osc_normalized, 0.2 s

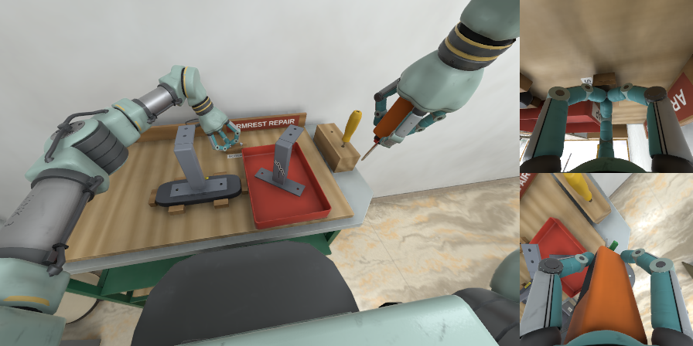R 372 -321 1099, 27 -8 -96, -90 -36 -23, 41, tips 0 -28 145, 28 16 146, -23 12 146. L 625 18 894, -6 -39 -92, 93 32 -20, 5, tips 0 11 133, 8 -5 132, -10 -6 133. Base. Head -8 48. Camera 104 -14 1316, 66 -10 -75, -15 -99 0

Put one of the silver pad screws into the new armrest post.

[0.000, 0.000, 0.000, 0.000, 0.000, 0.000, 0.63, 0.000, 0.000, 0.000, 0.000, 0.000, 0.000, 0.000, 0.000, 0.000, -0.001, 0.001, 0.018, -0.071, 0.013, 0.001, 0.96, 0.000, 0.000, 0.000, 0.000, 0.000, 0.000, 0.000, 0.000, 0.000, 0.000, 0.000, 0.000, 0.000, 0.000]
